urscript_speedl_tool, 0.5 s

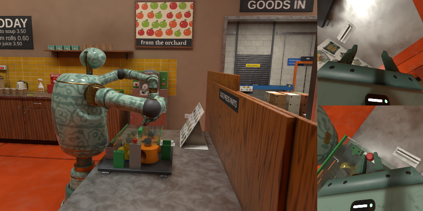R -81 369 1450, -43 74 52, 76 -2 64, 21. L -38 315 1700, 1 100 1, -42 -1 91, 72. Base. Camera 1418, 0 17 99, 100 -2 0

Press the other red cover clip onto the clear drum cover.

speedl(in_tool([0.016, 0.001, -0.017, 0.00, 0.00, 0.00]), a=5) # right
rq_move(254) # right
speedl(in_tool([0.000, 0.000, 0.000, 0.00, 0.00, 0.00]), a=5) # left
rq_move(89) # left
set_base([0.000, 0.000, 0.000])
